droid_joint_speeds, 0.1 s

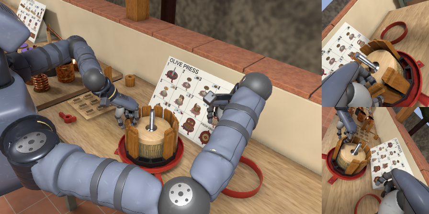R joints 97 61 -76 83 118 -84 -44, 541 -309 321, 0 0 -100, 34 94 0, 49, tips 15 3 125, 15 90 125, 6 44 75, -10 40 66, -22 39 60. L joints 89 24 -88 129 53 -90 85, 415 -10 191, 1 1 -100, -95 32 0, 9, tips 15 -28 124, 16 -61 125, 6 -45 63, -10 -43 56, -22 -41 51. Torso joints 620. Base. Camera 4 -737 833, 50 66 -56, 81 -58 4

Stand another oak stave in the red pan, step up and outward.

[-0.03, 0.00, -0.01, 0.01, -0.01, 0.03, -0.01, 0.49, 0.000, 0.000, 0.000, 0.000, 0.000, 0.000, 0.000, 0.000, 0.000, 0.000, 0.000, 0.000, 0.000, 0.000, 0.000, 0.20, 0.05, 0.19, -0.01, 0.32, -0.11, -0.01, 0.83, 0.000, 0.047, 0.000, -0.004, -0.057, 0.000, 0.000, 0.006, 0.020, 0.001, 0.003, 0.018, -0.004, 0.001, 0.011, 0.016, 0.000, 0.000, 0.00]
